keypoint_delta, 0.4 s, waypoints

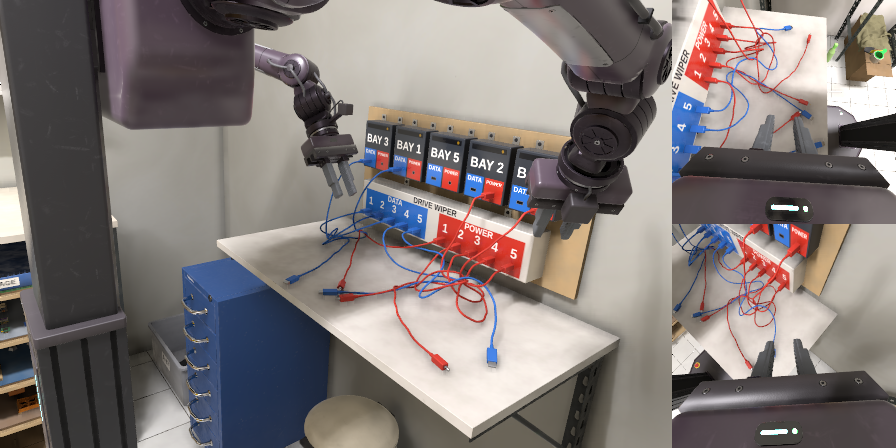R 319 212 664, 9 79 61, 99 0 -15, 27. L 30 259 1006, 37 80 -47, -79 1 -61, 27. Base. Camera 453, 2 31 95, 100 -5 0

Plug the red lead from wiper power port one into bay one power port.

R500500500 L530515480432499491449500454 B500500500
